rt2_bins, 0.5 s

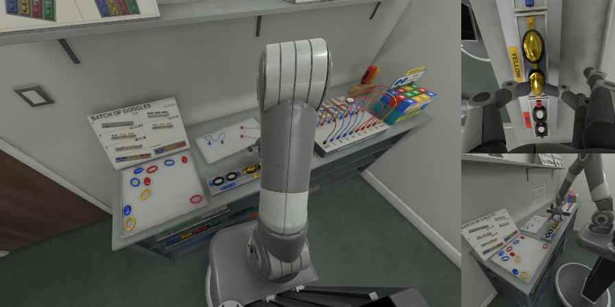R 471 -150 885, 3 1 -100, 100 3 3, 19, tips 0 -24 158, 30 95 176, 0 18 160, -30 95 176. Base. Camera 14 138 1593, 61 -15 -78, -24 -97 0

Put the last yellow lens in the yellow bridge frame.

0 128 126 120 128 128 132 248 128 128 128 128 128 128 128 128 128 128 128 128 128 128 128
